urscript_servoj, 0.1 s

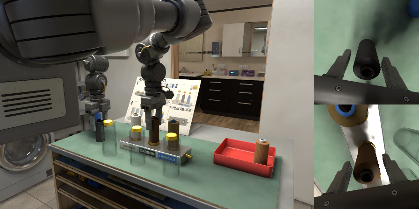R joints 99 -3 -114 84 -66 12 77, 519 2 129, 0 0 -100, -98 -19 -1, 60. L joints 99 37 -125 119 -60 -7 89, 434 272 79, 0 0 -100, 98 19 0, 60. Torso joints 803. Base. Camera -55 -561 402, 71 67 -23, 69 -73 -1
servoj([1.7345, -0.0604, -1.9906, 1.4577, -1.1570, 0.2054, 1.3372]) # right
rq_move(116) # right
servoj([1.7352, 0.6449, -2.1860, 2.0808, -1.0555, -0.1224, 1.5513]) # left
rq_move(116) # left
set_torso([0.803])
set_base([0.000, 0.000, 0.0000])

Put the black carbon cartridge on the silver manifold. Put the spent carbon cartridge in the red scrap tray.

servoj([1.7350, -0.0608, -1.9895, 1.4591, -1.1583, 0.2050, 1.3391]) # right
rq_move(181) # right
servoj([1.7350, 0.6440, -2.1851, 2.0794, -1.0561, -0.1214, 1.5513]) # left
rq_move(186) # left
set_base([0.000, 0.000, 0.0001])
